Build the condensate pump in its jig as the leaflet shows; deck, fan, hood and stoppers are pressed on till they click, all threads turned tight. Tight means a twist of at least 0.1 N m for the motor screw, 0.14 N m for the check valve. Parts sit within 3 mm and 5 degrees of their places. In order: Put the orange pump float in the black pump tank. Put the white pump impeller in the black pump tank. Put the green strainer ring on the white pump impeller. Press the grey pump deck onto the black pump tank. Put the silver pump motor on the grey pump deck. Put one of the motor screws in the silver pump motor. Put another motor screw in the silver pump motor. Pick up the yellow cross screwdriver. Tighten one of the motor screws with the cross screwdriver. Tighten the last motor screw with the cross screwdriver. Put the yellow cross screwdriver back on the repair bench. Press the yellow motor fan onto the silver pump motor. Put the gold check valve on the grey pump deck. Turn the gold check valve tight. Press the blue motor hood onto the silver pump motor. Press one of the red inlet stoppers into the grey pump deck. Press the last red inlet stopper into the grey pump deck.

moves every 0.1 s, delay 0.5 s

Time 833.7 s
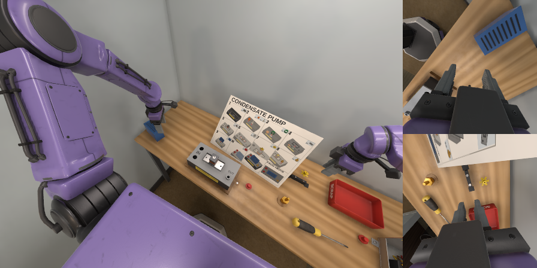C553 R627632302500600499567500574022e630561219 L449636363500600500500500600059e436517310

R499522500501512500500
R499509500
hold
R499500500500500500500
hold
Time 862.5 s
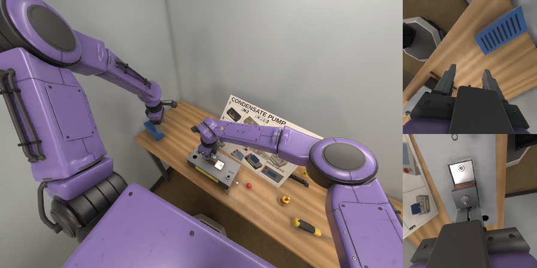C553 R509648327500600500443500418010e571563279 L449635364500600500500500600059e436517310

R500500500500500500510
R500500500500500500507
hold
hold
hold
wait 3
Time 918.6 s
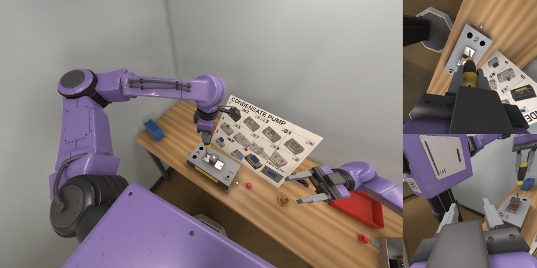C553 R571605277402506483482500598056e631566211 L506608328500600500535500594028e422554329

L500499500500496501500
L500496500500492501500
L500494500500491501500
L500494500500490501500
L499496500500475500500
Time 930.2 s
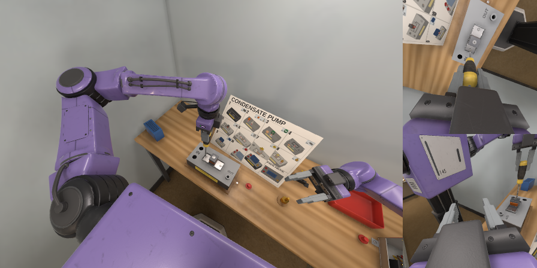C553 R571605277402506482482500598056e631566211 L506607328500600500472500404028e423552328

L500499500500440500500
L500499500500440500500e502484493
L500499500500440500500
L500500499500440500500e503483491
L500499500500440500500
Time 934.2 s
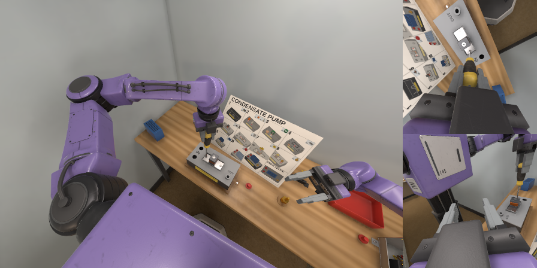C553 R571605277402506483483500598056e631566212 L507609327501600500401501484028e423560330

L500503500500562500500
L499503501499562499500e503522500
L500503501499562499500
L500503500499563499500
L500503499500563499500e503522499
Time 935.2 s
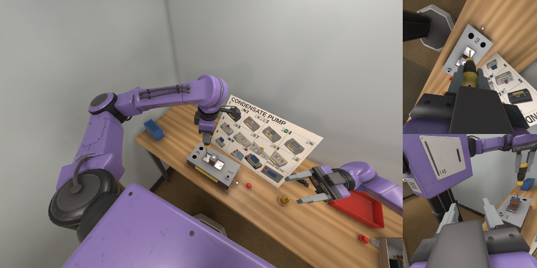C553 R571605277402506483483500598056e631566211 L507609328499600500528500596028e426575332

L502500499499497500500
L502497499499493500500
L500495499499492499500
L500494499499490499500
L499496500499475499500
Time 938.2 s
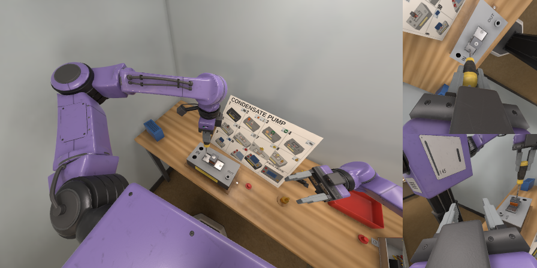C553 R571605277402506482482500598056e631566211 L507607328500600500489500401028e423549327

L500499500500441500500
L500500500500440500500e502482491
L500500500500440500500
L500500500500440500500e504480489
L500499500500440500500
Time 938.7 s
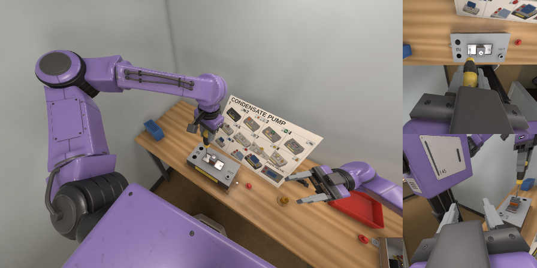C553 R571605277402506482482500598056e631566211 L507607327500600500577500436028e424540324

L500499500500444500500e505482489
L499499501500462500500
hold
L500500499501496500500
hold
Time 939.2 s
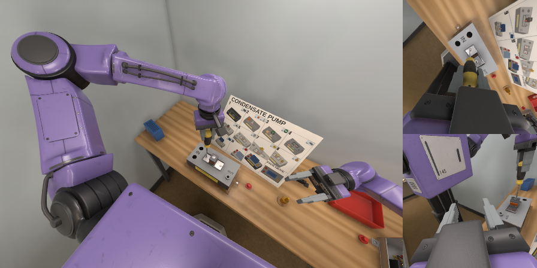C553 R571605277402506482482500598056e631566211 L507607327500600500596500528028e426531320

hold
L499501500
L498503501
L498506502
L499507502499501500500
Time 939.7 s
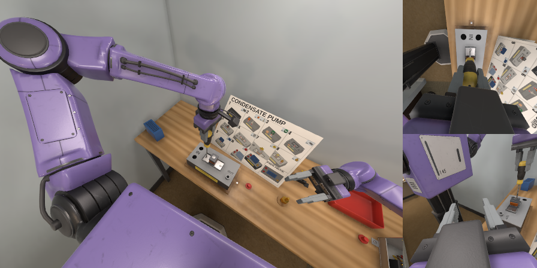C553 R571605277402506482482500598056e631566211 L507607327500600500568500573028e428526316

L501505499500507500500
L503503498500517500500
L502503497500536499500e496515509
L501503499499552499500e492523513
L501503500498561499500
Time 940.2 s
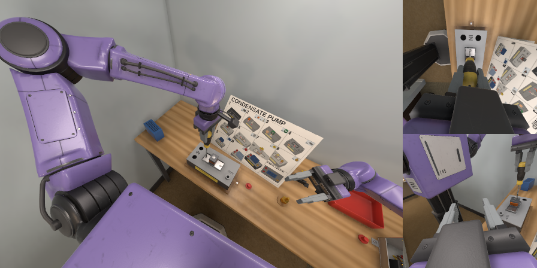C553 R571605277402506482482500598056e631566211 L506608328500600500568500573028e428526317

L500503501498563499500e492527514
L500503499499564499500
L500503499499564499500e493525511
L502503499499565500500
L501503499499565500500e496524510
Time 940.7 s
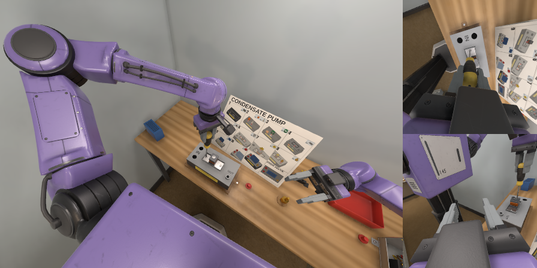C553 R571605277402506483483500598056e631566212 L507609327499600501591500541028e427530320

L499503499499565499500
L500503500498564499500
L501503500498564500500e497520507
L501503499499564500500
L501503498499565500500e496521506
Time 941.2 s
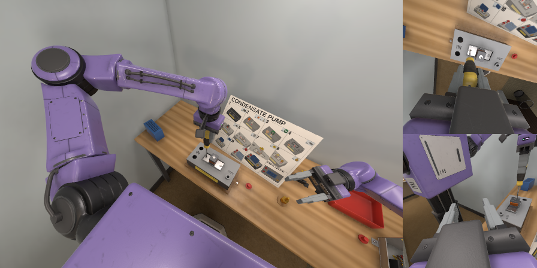C553 R571605277402506483483500598056e631566211 L507609327499600501582501442028e425540325

L499503499499565499500
L499503499499564499500e499522505
L500503499499564500500
L500503499499564500500
L500503499499565500500e500517503
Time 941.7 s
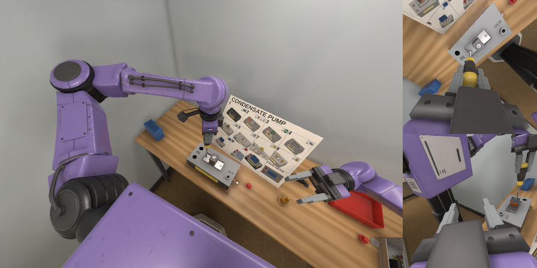C553 R571605277402506483483500598056e631566211 L507609327499600501491501400028e424549328

L500503499499565500500
L500503499499565500500e501519503
L500504499499564500500
L500504499499564500500e502522503
L500504499499565500500e503522503
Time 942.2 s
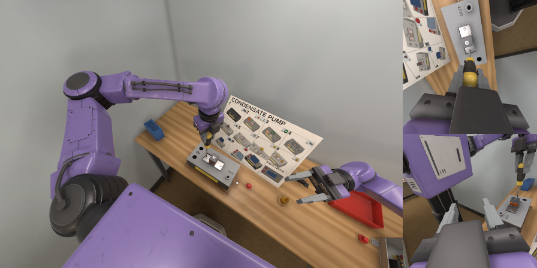C553 R571605277402506483482500598056e631566211 L507609327500600501410500457028e424556330

L500504500499565500500e502522502
L501504501498565500500e501520502
L500504499499564500500e502519501
Re500500500 L500504500499564499500e501520500
L500504499499564499500e503522500
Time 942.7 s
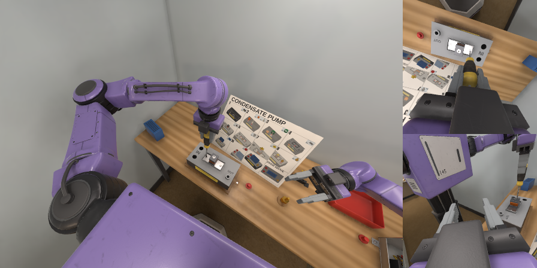C553 R571605277402506483482500598056e631566211 L507609327500600501418499557028e424564331

L499504499499565499500e502523499
L501504499499561500500e504521500
L501504499499542500500e503517499
Le502510500
hold
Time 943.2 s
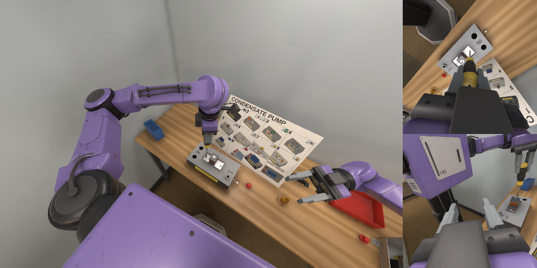C553 R571604277402506483483500598056e631566211 L507608327499600501508499600028e425571332

L501504501498501499500
hold
hold
L500500499499496499500
L500497499499493499500
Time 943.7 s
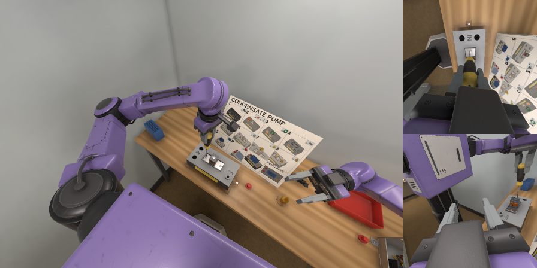C553 R571605277402506483482500598056e631566212 L507609327499600502575500566028e427579332

L500495499499492499500
L500495499499490499500
L500496499500475499500
L500498500500456500500
L500499500500444500500e496482499
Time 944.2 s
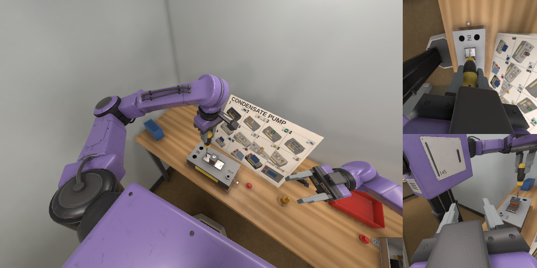C553 R571604277402506483482500598056e631566211 L507608328499600501575500566028e427578332

L500500500500441500500
L501500500500441500500e497485499
L500500500500440500500
L500499500500440500500
L500499500500440500500e497484498
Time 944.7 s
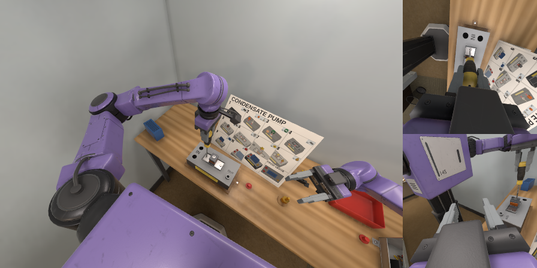C553 R571604277402506482482500598056e631566211 L507607327500600500549500587028e426573332

L500499499500440500500
L500499499500440500500
L500499500500441500500e497485497
L500499500500441500500
L500500500500440500500e499489498
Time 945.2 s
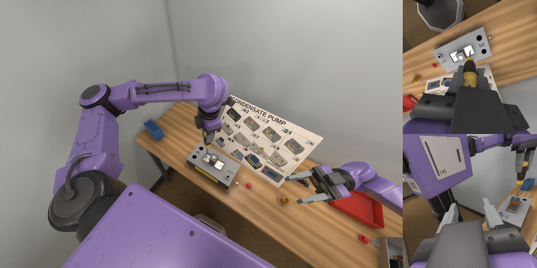C553 R571605277402506482482500598056e631566211 L507607327500600500455500589028e424566331

L500500500500440500500
L500500500500440500500
L500499500500444500500
L500499500500462500500
hold
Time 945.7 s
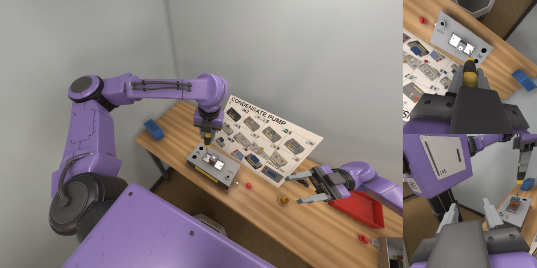C553 R571605277402506482482500598056e631566211 L507607327500600500401500512028e423558330

hold
hold
L499502501500500500500
L499504501
L499506501e498507501
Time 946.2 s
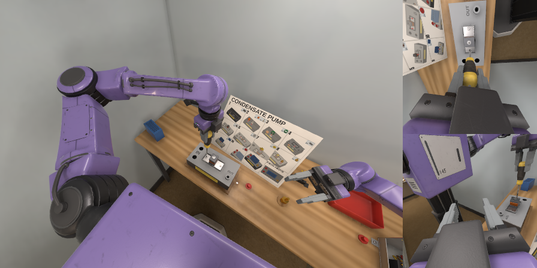C553 R571605277402505482482500598056e631566211 L507608327500600500428500430028e423552328

L500506500500501500500
L501504498500507500500
L501504497500517500500
L501504499499535500500
L501504500498550500500e499516504
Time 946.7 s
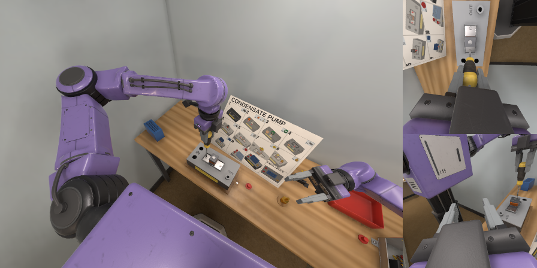C553 R571605277402506483482500598056e631566211 L507609328500600500431500428028e423552328

L501504500498559500500e499521505
L499504499499561499500
L499504499499562499500
L500504499499559499500e499518502
L501504499499541500500
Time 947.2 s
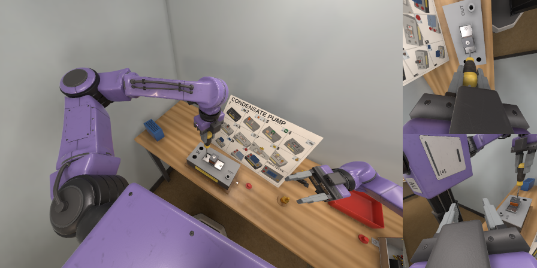C553 R571605277402506483482500598056e631566212 L507609328499600501413500451028e424553329

hold
hold
hold
L500504500499495499500
L500501500499490499500
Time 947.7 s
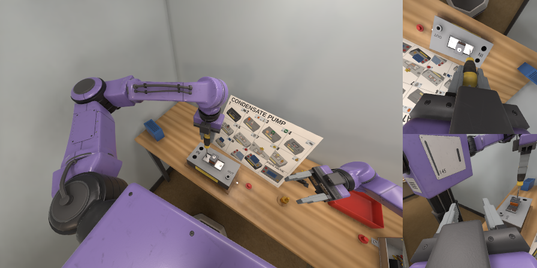C553 R571605277402506483482500598056e631566212 L507609327500600501410499543028e424561331

L500490499499493499500
L500475500499503499500
L501456499499520499500
L504446497500534500500e509482500
L508442491501542500500e516480501
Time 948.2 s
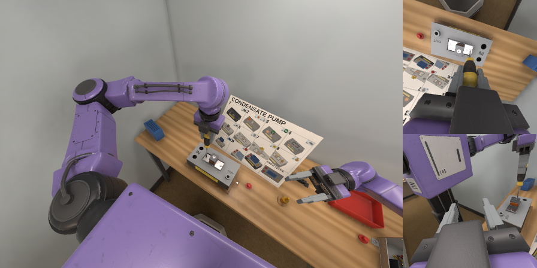C553 R571605277402506483482500598056e631566212 L507609327499600501412499547028e424562331

L513445486501545500500e521481502
L520457477501545499500e529483503
L529472469500545499500e538489505
L536492462500545500500e546501508
L539509458500545500500e551514509
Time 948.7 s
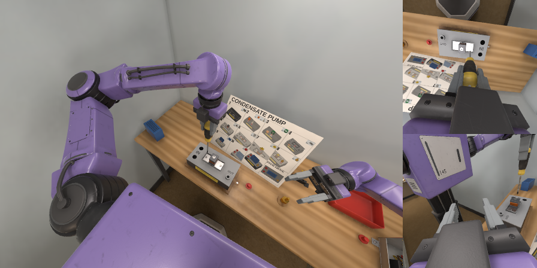C553 R571605277402506482482500598056e631566211 L508593327501600500426501567028e425556330

L538520458500545499500e552525508
L538524458500545499500
L537525459500545499500
L536525459500545499500
L536525458500545499500e555537489
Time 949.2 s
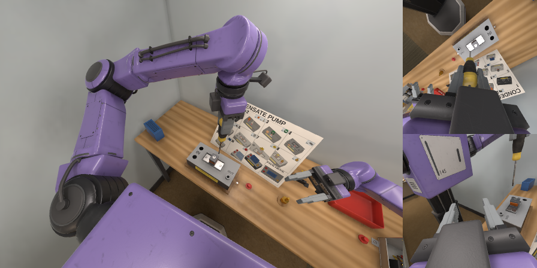C553 R571605277402506482482500598056e631566211 L520578314501600500491500600028e440550332

L537525458500545499500e555539484
L537525459500544499500e552540478
L535524461500542499500e548539473
L529520467500536499500e538533474
L522516475500527499500
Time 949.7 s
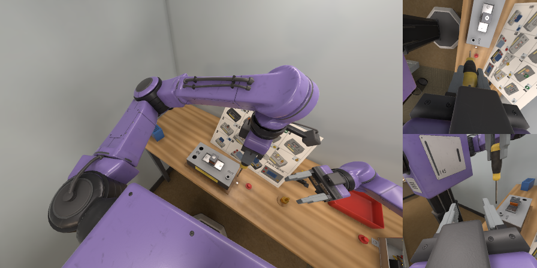C553 R571605277402506482482500598056e631566211 L538589294501600499561500579028e466562333

L512509486500515499500
hold
L501501500500501500500
hold
hold
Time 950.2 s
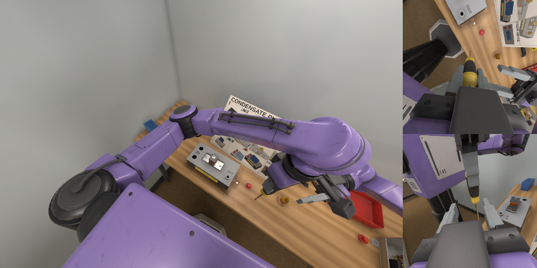C553 R571605277402505482482500598056e631566211 L553600276501600498597500524028e489578323

R492500498
R483501496
R474501494
R471501494499501499500
R470501494
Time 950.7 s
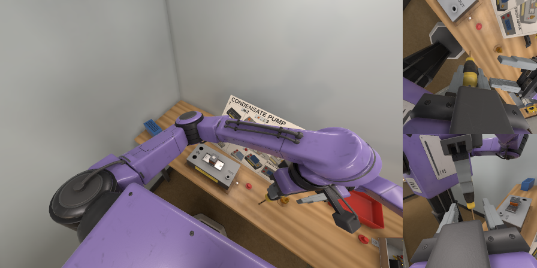C553 R571605277402506482482500598056e631566211 L556602274501600498599499516028e493582319

R472501494
R478500495500501500500
R484500496
R491500498
hold
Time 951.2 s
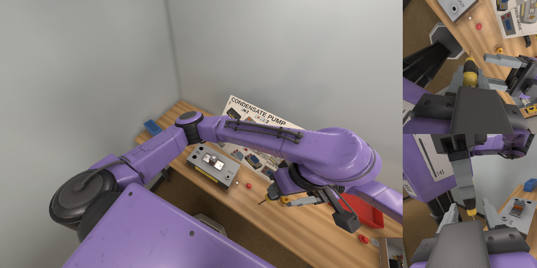C553 R561606275402506483483501598056e631566211 L556602274501600498599499516028e493582319

hold
hold
R500500500500500500460
R500500500500500500460
R500500500500500500460
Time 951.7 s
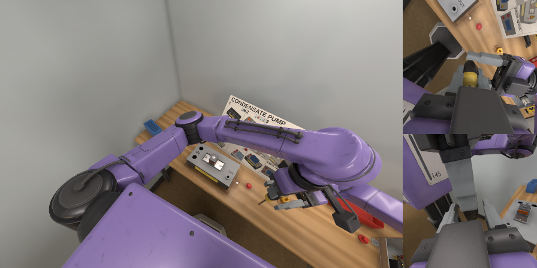C553 R553606273402506484484501599056e631566211 L556602274501600498599499516028e493582319

R500500500500500500490
R500500500500500500490
R500500500500500500490
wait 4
L499500500500500500528
hold
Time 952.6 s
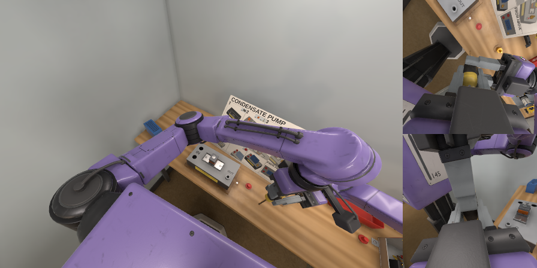C553 R553606274402506484484501599032e631566211 L556602274501600498599499516028e493582319

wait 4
L500485500
L499469501
L492455504500498500500
L483451508500496500500
L470452514500494500500
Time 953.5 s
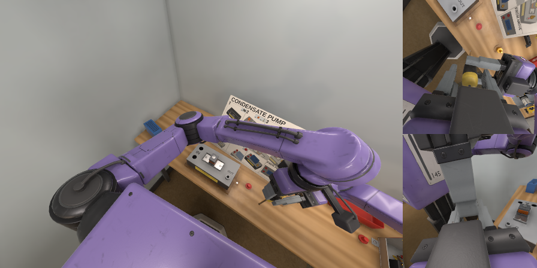C553 R553606274402506484484501599032e631566211 L556602274501600498599499516056e493582319

R501501500500500498500 L460458520500493500500
R509510497501503492500 L454463523499492500500
R519521494502506484500 L452466524499492500500
R530532491503510476500 L451468524500492501500e447473513
R538539488502511470500 L451468523500492501500
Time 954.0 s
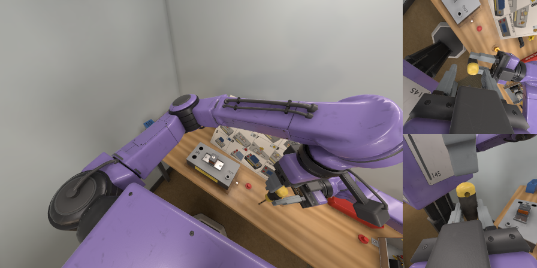C553 R553606274402506484484501599032e631566211 L552585276501600499598499519056e491568322

R543542487501512468500 L451468523500492501500
R544543488500512467500 L453469524500492501500
R545542488498512466500 L459474521500493501500
R546542488497512466500 L469481516500495501500
R547541487495513467500 L482489509
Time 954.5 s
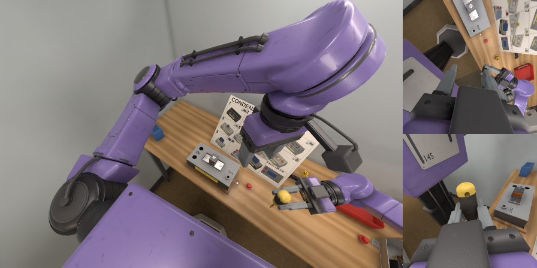C553 R561615271404528493493501600032e631566201 L531568287502600498595498531056e470552330

R548541486494513467500
R549541485493513467500
R548541485492512467500
R546541485490512467500
R541540486489512469500
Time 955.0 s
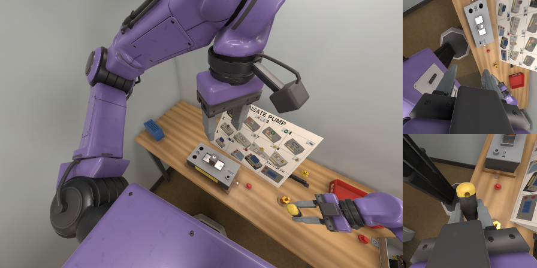C553 R582635265432573509514501599032e626574180 L512556296503600498591498541056e446542330

R530537489491510475500
R518531493493506483500
R508519497496503491500
R503508499
hold
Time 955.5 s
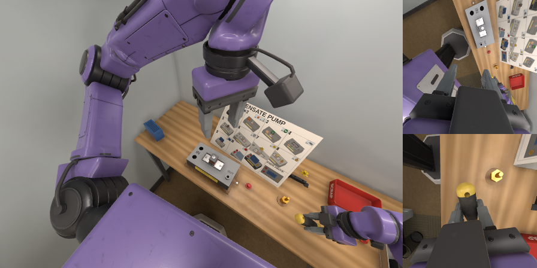C553 R604654258479598507534500594032e622578173 L511555297502600499591499541056e443541329

hold
hold
R499506500
R499512501
R499514500
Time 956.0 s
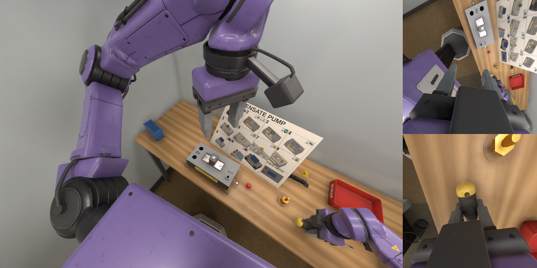C553 R611665256499600500542500591032e626575181 L511556297502600499591499541056e443541329

R500511500
R500506500
R500503500
hold
hold
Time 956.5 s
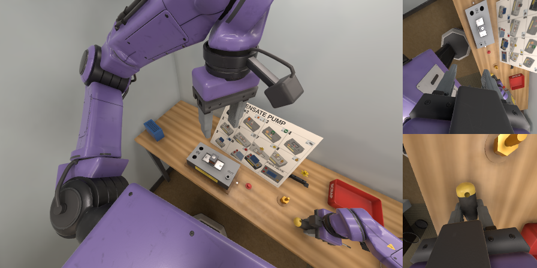C553 R610667256499600500542500591032e627574183 L511556297502600499591499541056e443541329

hold
R500500500500500500524
hold
hold
hold
hold
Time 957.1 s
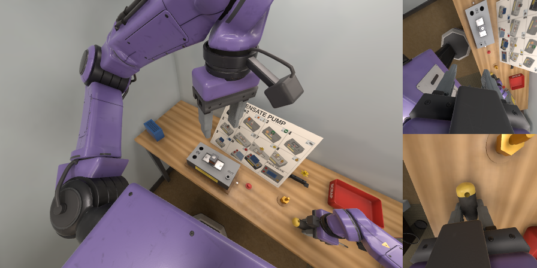C553 R611670256500600500542500591032e628573185 L511556297502600499591499541056e443541329

hold
R500486500 L488507507500495500500
R500470501 L475515514500491500500
R502454507 L461523521500487500500
R505449515 L452527524500484500500
R512458530 L449530527500483500500
R520474543500500500487 L450530528500482501500
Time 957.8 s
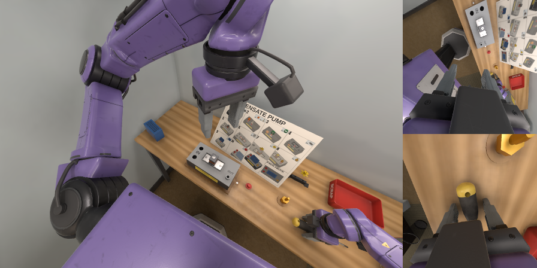C553 R610670256500600500542500591056e628573185 L511556297502600499591499541056e443541329

R525491553e516474556 L451530529500482501500
R527501556 L451530529500482501500e444530469
R525507557500500500500 L450530527500483501500
R524509557 L450529526500483501500
R524511556 L457525522500485501500
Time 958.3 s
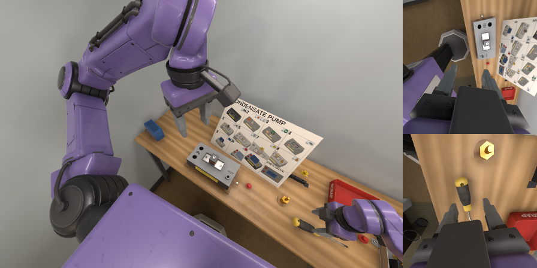C553 R613652261500600501542500591056e627573182 L494566306503600499580498559056e422551328

R525512556 L468519517501489501500
R526515555 L482511510501494501500
R525519552
R519523539
R512523524
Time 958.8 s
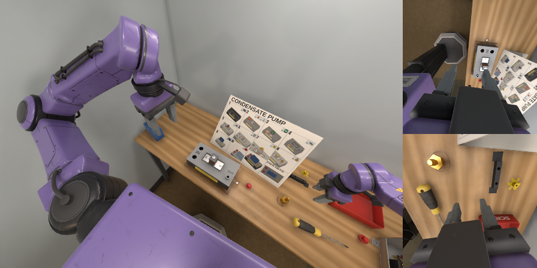C553 R624651287500600500542501591043e631564210 L471580319503600499561499580056e395564312

R505516510
hold
R501502500
hold
hold
